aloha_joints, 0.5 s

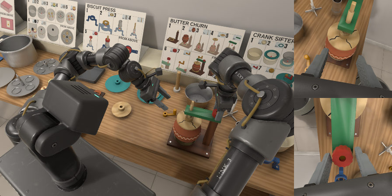R joints 124 9 -130 79 -63 39 -142, 600 -159 253, 0 0 -100, 87 49 0, 47. L joints 84 34 -66 118 -66 -8 -76, 527 44 251, 29 -66 -69, -92 -40 -1, 56. Torso joints 681. Camera 5 -251 931, 54 41 -74, 60 -80 -1
[1.472, 0.586, -1.151, 2.053, -1.157, -0.136, -1.318, 0.51, 2.171, 0.159, -2.267, 1.384, -1.105, 0.689, -2.483, 0.42, 0.681]

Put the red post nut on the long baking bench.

[1.475, 0.586, -1.150, 2.053, -1.158, -0.133, -1.316, 0.51, 2.103, 0.197, -2.112, 1.342, -1.277, 0.605, -1.461, 0.42, 0.679]
